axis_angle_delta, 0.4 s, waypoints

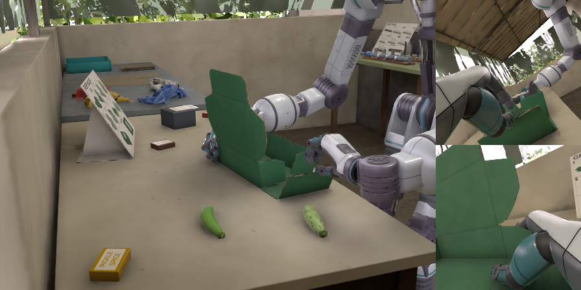R 619 -257 796, 32 78 -54, 92 -12 38, 46, tips 38 30 152, 30 100 155, 6 94 155. L 587 161 872, -9 -77 -63, 7 62 -78, 7, tips 22 -51 149, 30 -79 155, 6 -78 154. Base. Camera 1410 1059 1285, -48 -83 -28, -86 51 -3

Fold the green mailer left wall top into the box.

right position: 0.2 0.3 -1.3; rotation: -0.73 -0.66 -0.20 1.3; gripper: 5.4; thumb: -1.6 -0.8 0.2; index: 0.0 0.0 0.0; middle: 0.0 0.0 0.0
left position: -0.4 -5.1 0.6; rotation: 1.00 -0.04 0.00 6.0; gripper: 2.2; thumb: -0.1 1.6 0.5; middle: 0.0 -0.1 0.0
base: 0.0 0.0 0.0
